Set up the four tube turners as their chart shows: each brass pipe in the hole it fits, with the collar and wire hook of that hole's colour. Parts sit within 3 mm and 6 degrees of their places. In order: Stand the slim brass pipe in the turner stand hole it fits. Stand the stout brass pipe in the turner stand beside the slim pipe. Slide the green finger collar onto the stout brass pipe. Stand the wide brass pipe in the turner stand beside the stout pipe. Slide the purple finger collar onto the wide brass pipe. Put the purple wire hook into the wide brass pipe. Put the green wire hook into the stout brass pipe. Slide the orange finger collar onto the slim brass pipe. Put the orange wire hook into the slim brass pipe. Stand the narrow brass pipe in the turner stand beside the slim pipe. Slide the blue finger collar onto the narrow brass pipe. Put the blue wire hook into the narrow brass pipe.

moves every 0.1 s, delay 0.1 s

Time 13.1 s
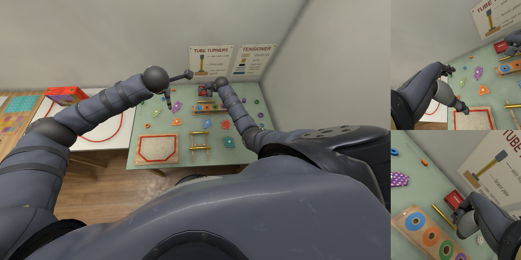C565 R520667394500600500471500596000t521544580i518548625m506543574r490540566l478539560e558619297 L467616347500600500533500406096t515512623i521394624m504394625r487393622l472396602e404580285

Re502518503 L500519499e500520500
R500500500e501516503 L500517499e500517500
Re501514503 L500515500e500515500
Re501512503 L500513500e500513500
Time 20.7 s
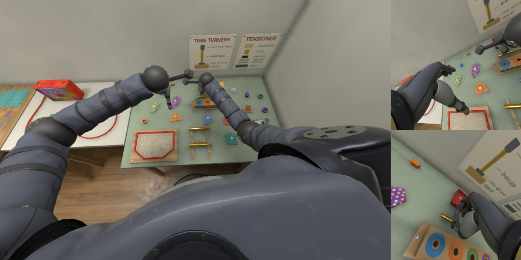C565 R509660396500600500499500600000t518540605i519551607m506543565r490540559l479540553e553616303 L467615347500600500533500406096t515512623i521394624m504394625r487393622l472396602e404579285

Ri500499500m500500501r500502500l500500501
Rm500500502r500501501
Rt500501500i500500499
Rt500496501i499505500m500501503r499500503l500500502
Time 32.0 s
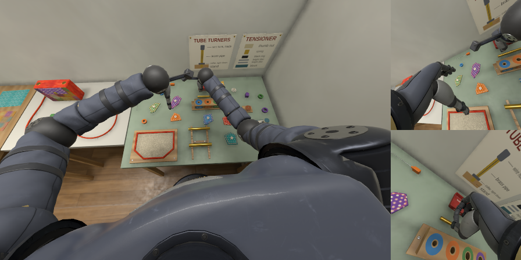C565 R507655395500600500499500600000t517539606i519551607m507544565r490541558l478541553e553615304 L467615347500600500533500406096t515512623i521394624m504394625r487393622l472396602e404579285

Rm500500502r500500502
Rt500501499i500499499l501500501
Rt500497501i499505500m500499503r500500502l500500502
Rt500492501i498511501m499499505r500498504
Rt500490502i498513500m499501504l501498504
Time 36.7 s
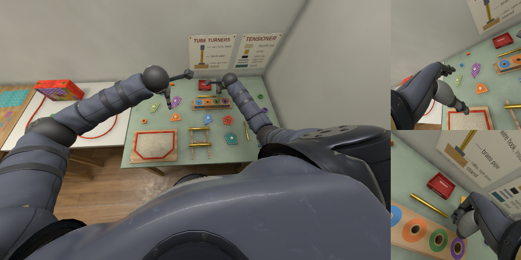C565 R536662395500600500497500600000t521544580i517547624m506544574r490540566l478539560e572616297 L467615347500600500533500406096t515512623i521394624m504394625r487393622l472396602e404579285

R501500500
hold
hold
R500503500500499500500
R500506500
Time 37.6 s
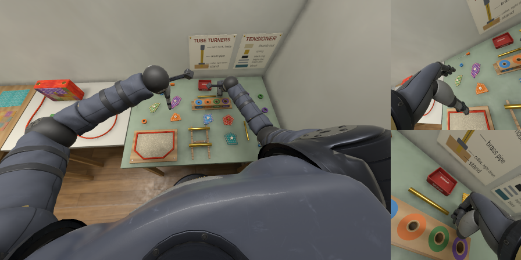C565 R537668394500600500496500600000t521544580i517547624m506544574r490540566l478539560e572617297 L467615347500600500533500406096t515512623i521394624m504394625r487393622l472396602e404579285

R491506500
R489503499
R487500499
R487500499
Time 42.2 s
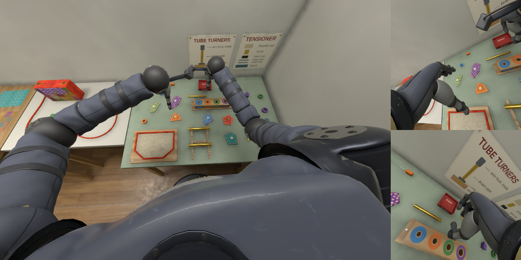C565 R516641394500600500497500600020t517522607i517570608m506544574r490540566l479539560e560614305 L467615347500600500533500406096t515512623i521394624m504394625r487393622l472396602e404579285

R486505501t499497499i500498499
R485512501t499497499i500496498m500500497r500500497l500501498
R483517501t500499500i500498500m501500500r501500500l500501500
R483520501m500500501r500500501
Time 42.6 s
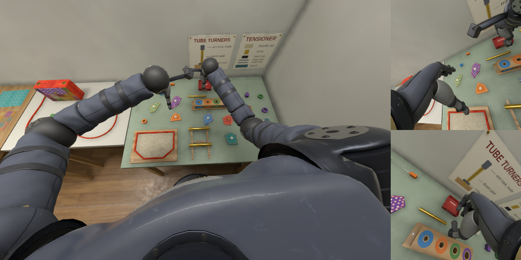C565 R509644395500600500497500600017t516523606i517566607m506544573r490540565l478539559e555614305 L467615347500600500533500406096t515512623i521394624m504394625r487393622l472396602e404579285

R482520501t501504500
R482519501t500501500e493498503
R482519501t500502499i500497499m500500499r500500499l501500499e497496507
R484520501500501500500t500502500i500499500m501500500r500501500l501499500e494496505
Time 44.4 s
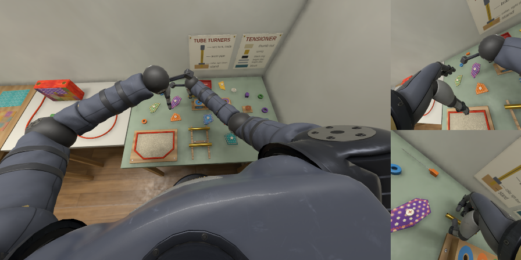C565 R491667396500600500498500600011t517529606i518565608m506544574r490540567l478539559e543611309 L467615347500600500533500406096t515512623i521394624m504394625r487393622l472396602e404579285

R500515499
R501517500
R501513500
R500508500
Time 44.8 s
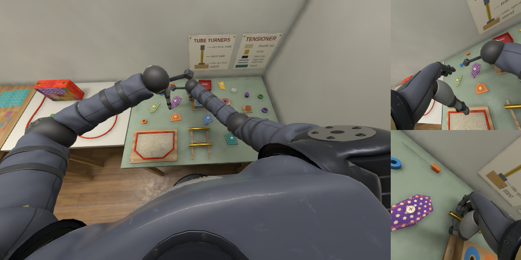C565 R492673396500600500498500600011t517529606i518565608m506544574r490540566l478539559e542611309 L467615347500600500533500406096t515512623i521394624m504394625r487393622l472396602e404579285

hold
hold
Rt500504500i500496500
Rt500505500i500495500
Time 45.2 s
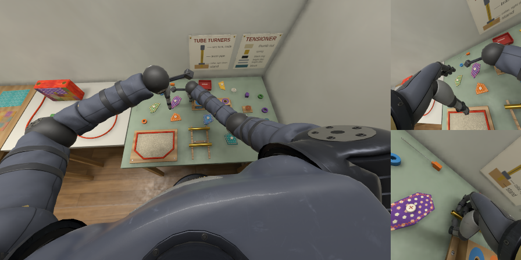C565 R492675396500600500498500600011t517528606i518565608m506544574r490540566l478539559e541611309 L467615347500600500533500406096t515512623i521394624m504394625r487393622l472396602e404579285

hold
Ri501495500
Ri501495500
Rt500502500i501495500
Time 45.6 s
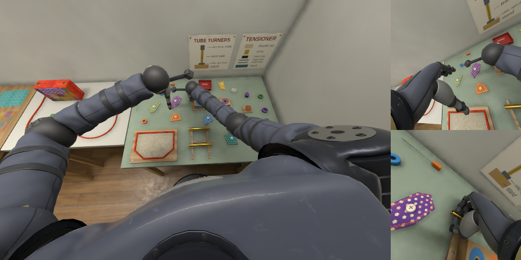C565 R492675396500600500498500600004t517533606i518560608m506544574r490540566l478539559e541611309 L467615347500600500533500406096t515512623i521394624m504394625r487393622l472396602e404579285

R500500500t500499499i500499499
Rt500502498i500498498m500500497r500500498l501500498
Rr500500497
R500497500t501504499i501497499m500500497r500500497l501500497
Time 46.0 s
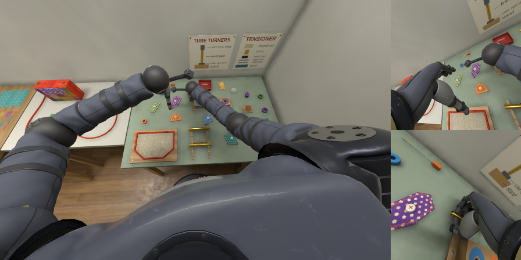C565 R492675396500600500498500600003t517533606i519558608m506544574r490540565l479539559e541611309 L467615347500600500533500406096t515512623i521394624m504394625r487393622l472396602e404579285

R500492500i501496499m500500497r500500497
R500483500m500500497r500500497l500500498
R500475500t500503499m500500497r500500497l500500498
R500469500t500504499i500496498m500500497r500500497l500500498
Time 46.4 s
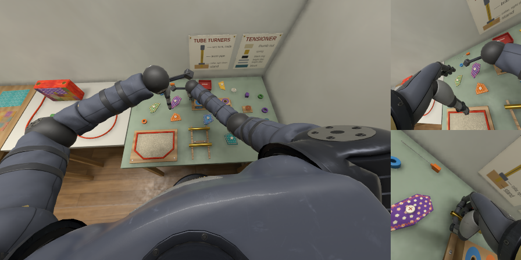C565 R491672396500600500498500600002t518534606i519557608m506544570r490540562l479540556e542612309 L467615347500600500533500406096t515512623i521394624m504394625r487393622l472396602e404579285

R500467500
R500473500m500500497r500501498l500501498
R500482500
R500491500
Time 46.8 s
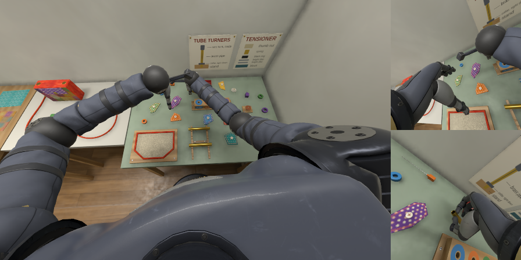C565 R491659396500600500498500600002t518534606i518557608m507544566r490540559l479540554e544611309 L467615347500600500533500406096t515512623i521394624m504394625r487393622l472396602e404579285

Rm500501499r500501499l500501499
hold
hold
R501498499500501502500
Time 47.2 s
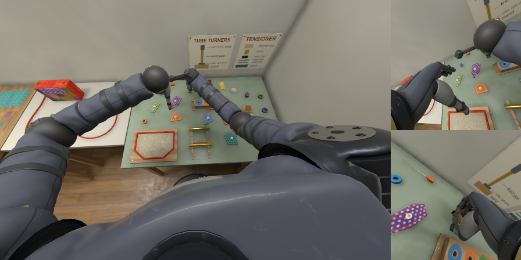C565 R491657396500600500498500600002t518534606i518557608m507544565r490541558l478541552e545611310 L467615347500600500533500406096t515512623i521394624m504394625r487393622l472396602e404579285

R502495499501502504500
R503491499502502507500
R504488498502503509500
R505484497503504512500e517507491
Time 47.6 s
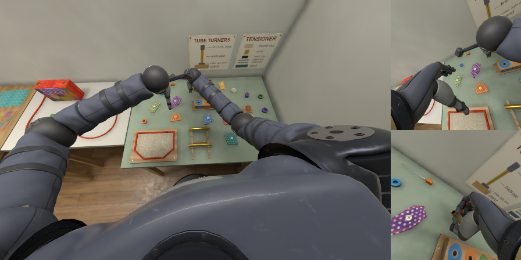C565 R492655396494600501500499600002t518534607i518557608m507545564r490541557l478541552e547612308 L467615347500600500533500406096t515512623i521394624m504394625r487393622l472396602e404579285

R505481497504505515500
R507480496504506517500
R507479496504506517500
R508480496504505517500
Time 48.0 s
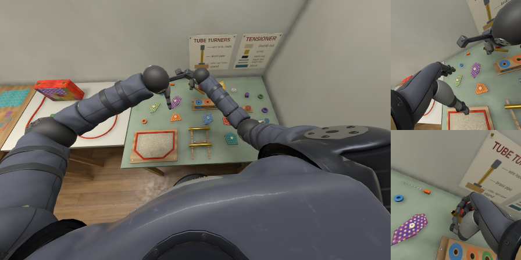C565 R493647395474596508509494599002t518534607i518557608m507545564r490541557l478541552e554616303 L467615347500600500533500406096t515512623i521394624m504394625r487393622l472396602e404579285

R508482495504505518500
R511486493504506518500
R514489491504506517500
R516492490505505517500
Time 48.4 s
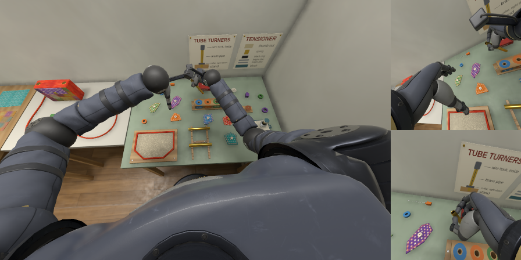C565 R496639393451585517519492598002t518534607i518557608m507545564r490541557l478541552e559620295 L467615347500600500533500406096t515512623i521394624m504394625r487393622l472396602e404579285

R518495488505505517500
R519498487504506517500
R520498487504506518500
R520499487504505518500
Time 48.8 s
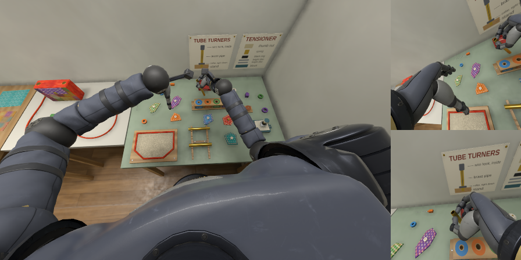C565 R503636388433569527529491595002t518534606i518557608m507545564r490541557l478541552e565624282 L467615347500600500533500406096t515512623i521394624m504394625r487393622l472396602e404579285

R520499487504505517500
R519499487504506517500
R517500488504506516500
R515500489504504514500
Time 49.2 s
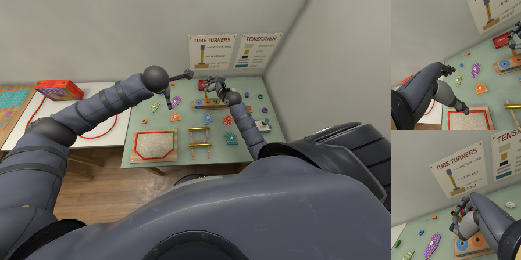C565 R511634383420547537539494592002t518534606i518557608m507545564r490541557l478541552e570626269 L467615347500600500533500406096t515512623i521394624m504394625r487393622l472396602e404579285

R512499492503503511500
R509500494502503508500
R505500496501502505500
hold
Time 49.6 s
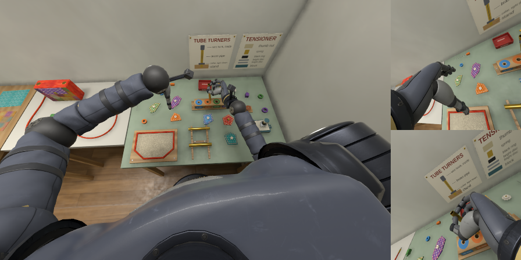C565 R517633380416531543545497589002t518534606i518557608m507545564r490541557l478541552e573626262 L467615347500600500533500406096t515512623i521394624m504394625r487393622l472396602e404579285

hold
R500500500
hold
R500500500500500501500
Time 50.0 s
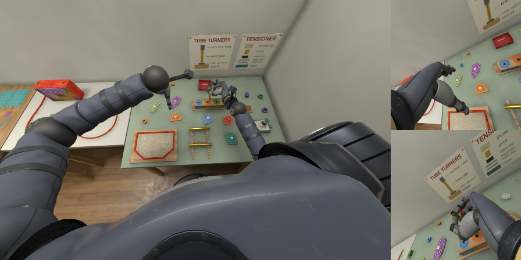C565 R517633379415530544545498589002t518534606i518557608m507545564r490541557l478541552e573626261 L467615347500600500533500406096t515512623i521394624m504394625r487393622l472396602e404579285

R500501500501500503500
R500502500502500505500
R501504499503500506500
R501505499503500508500
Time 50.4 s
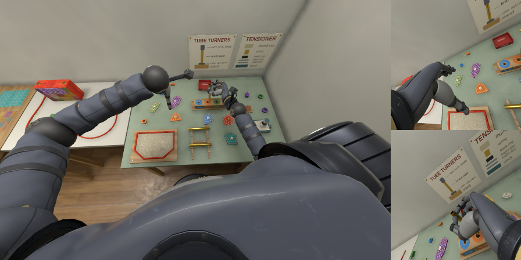C565 R517634379414526544545498589002t518534606i518557608m507545564r490541557l478541552e575626261 L467615347500600500533500406096t515512623i521394624m504394625r487393622l472396602e404579285

R500504500503500508500
R500502500502500506500
R500501500
hold
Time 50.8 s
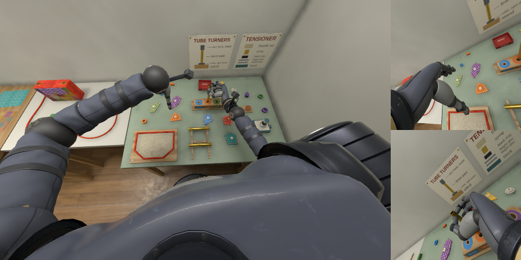C565 R517635379412515545546499589002t517534606i518557608m507545564r490541557l478541552e579624262 L467615347500600500533500406096t515512623i521394624m504394625r487393622l472396602e404579285

hold
hold
R501501500501500501500
R501503500
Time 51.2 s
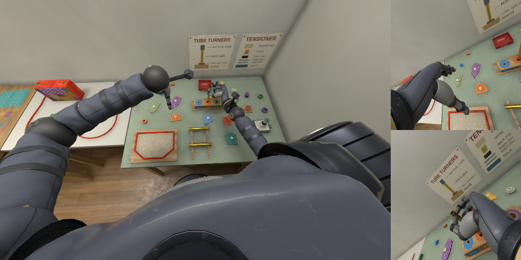C565 R517635379412514545546500589002t517534606i518557608m507545564r490541557l478541552e579624263 L467615347500600500533500406096t515512623i521394624m504394625r487393622l472396602e404579285

R500506500
R499507500500500501500
R500508500
R500508500
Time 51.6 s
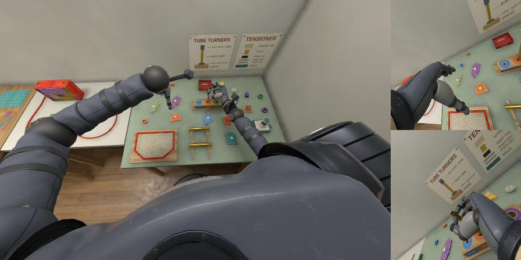C565 R517637379412513545546499589002t517534606i518557608m507545564r490541557l478541552e580624264 L467615347500600500533500406096t515512623i521394624m504394625r487393622l472396602e404579285

R500506500
R500504499
hold
R500500500
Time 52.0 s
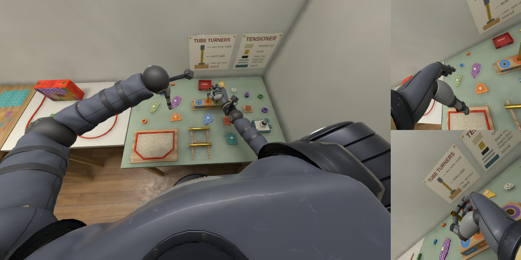C565 R517640379412512545546500589002t517534606i518557608m507545564r490541557l478541552e581624264 L467615347500600500533500406096t515512623i521394624m504394625r487393622l472396602e404579285

hold
hold
R500503500
R500506500
R500510500
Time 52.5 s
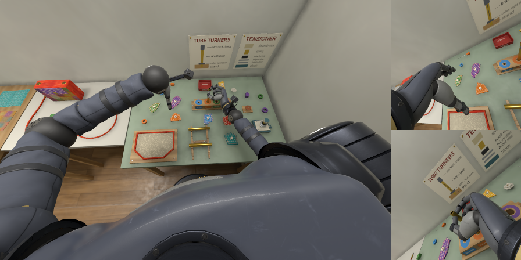C565 R517641379412512545546500589002t517534606i518557608m507545564r490541557l478541552e581623265 L467615347500600500533500406096t515512623i521394624m504394625r487393622l472396602e404579285

R500512499t500503498i500497498r500501500
R500510499t500501500i500499500
R500506500t500499500i500501500r500499500
R499503500t500498500i500502500r500499500
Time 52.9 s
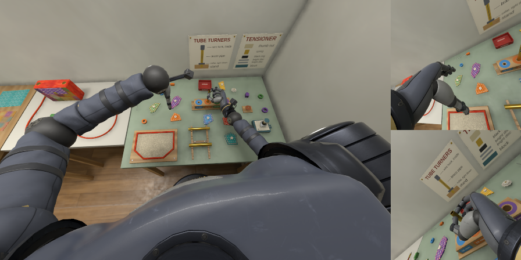C565 R518645379412512545546499589002t517534606i518557608m507545564r490542557l478541552e582623266 L467615347500600500533500406096t515512623i521394624m504394625r487393622l472396602e404579285

R500501500t500496500i500503499
Rt500495500i499504499
Rt500495500i499507500m500499504r500500502l500500502
Rm500499507r500499506l500500503
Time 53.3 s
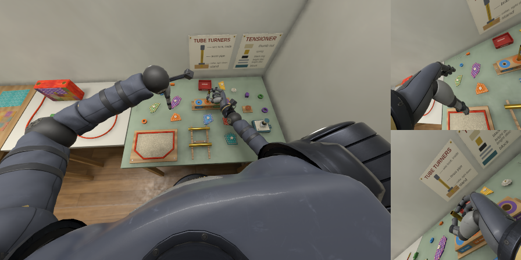C565 R517646379412512545546499589008t517530607i518561608m507545564r490541557l478541552e582623267 L467615347500600500533500406096t515512623i521394624m504394625r487393622l472396602e404579285

Rt500499500m500499507l501498505
R502498498m500500505l500499503
R504497497m500500503r500500502
R506496494500499498500r500500502l500500502
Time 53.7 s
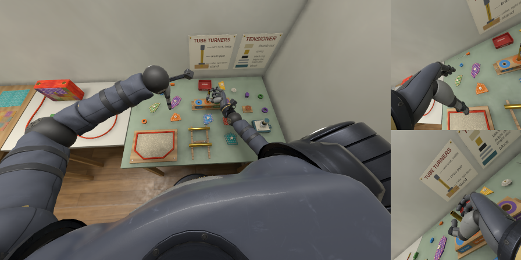C565 R518645379412512545546500589013t517527607i517566608m507543572r491540563l479540556e582623266 L467615347500600500533500406096t515512623i521394624m504394625r487393622l472396602e404579285

R506495491500498496500m500500501r499500502l501499503
R504496488499498493500
R502498485498497490500m500500501r500500501
R497501482497496487500
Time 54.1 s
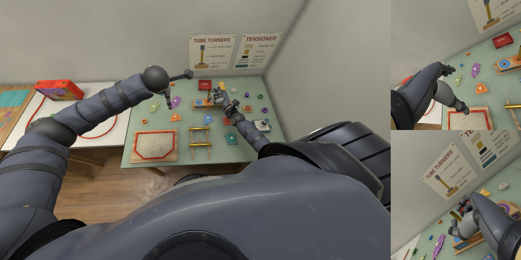C565 R520644375412518544544497590013t517527607i517566608m507543574r490540565l479539559e585622262 L467615347500600500533500406096t515512623i521394624m504394625r487393622l472396602e404579285

R492502482496495484500
R489504482496495483500
R489505481496495482500
R488506481497495482500
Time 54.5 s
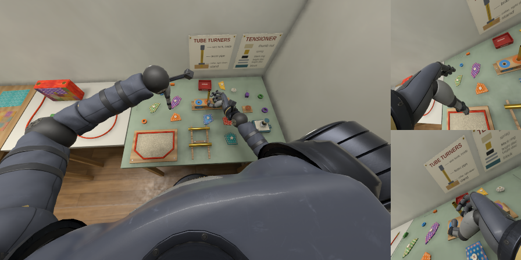C565 R518646368416540536537494593013t517527607i517566608m507543574r490540566l479539559e582623255 L467615347500600500533500406096t515512623i521394624m504394625r487393622l472396602e404579285

R488506481497495482500e492503492
R487506481496495483500e494502495
R487506481496495483500e492503496
R487506481496494482500e490503497
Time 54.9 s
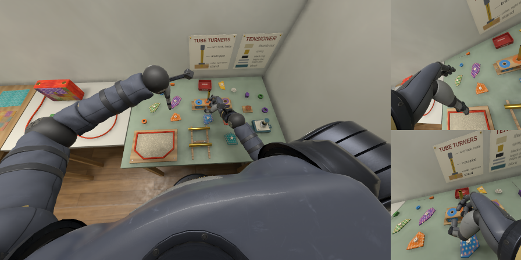C565 R513649359427563528528490596013t517527607i517566608m507543574r490540566l479539559e578624251 L467615347500600500533500406096t515512623i521394624m504394625r487393622l472396602e404579285

R487506482496494482500
R486506482496495482500
R487506481496495482500
R487506481496494482500e491503505
